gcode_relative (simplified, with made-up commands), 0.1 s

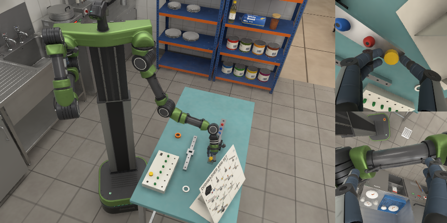R 253 -201 1659, 0 0 -100, 100 0 0, 126, tips 0 -75 146, 12 74 147, -12 74 147. L 407 638 951, -2 -1 -100, 100 -1 -2, 34, tips 0 26 145, 12 -25 146, -12 -25 147. Base. Camera 1488 93 2451, -72 15 -68, 17 98 3

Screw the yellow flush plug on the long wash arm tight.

T1 G91 G1 X0.4 Y-0.1 Z-0.1
T2 G91 G1 X0.0 Y0.0 Z0.0 A0.1 B-0.1 C9.4 S31.9
T2 M100 (thumb) 0.0 -1.4 0.5
T2 M100 (index) 0.0 2.0 0.0
T2 M100 (middle) 0.0 2.1 0.0
